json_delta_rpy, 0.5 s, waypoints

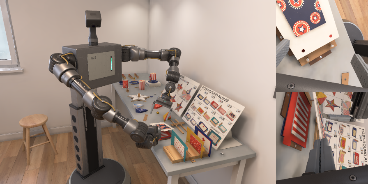R 544 101 80, -25 95 -19, -18 15 97, 0. L 436 240 97, -6 -47 -88, -91 -34 25, 110. Base. Camera 1195 -789 731, -64 69 -34, 73 69 1

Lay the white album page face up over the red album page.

{"right": {"position": {"x": -21.9, "y": 12.5, "z": -6.2}}, "left": {"position": {"x": -0.1, "y": 0.0, "z": 0.2}, "rotation": {"roll": 0.0, "pitch": -0.1, "yaw": -0.1}}}
